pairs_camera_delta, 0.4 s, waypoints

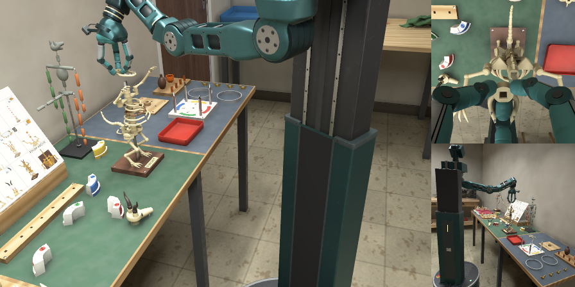R -308 -235 1320, 5 87 50, 76 -35 54, 18, tips 0 -17 152, 16 9 152, -15 8 153. Base. Camera 1592, -4 -87 -50

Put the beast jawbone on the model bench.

position x=-47 y=+34 z=-75 rotation rx=-0.6 ry=+0.1 rz=-2.1 grip=-15 thumb thumb_x=+0 thumb_y=+9 thumb_z=-4 index index_x=-11 index_y=-6 index_z=-6 middle middle_x=+12 middle_y=-7 middle_z=-6 | base forward=+0 left=+0 turn_left=+0.0
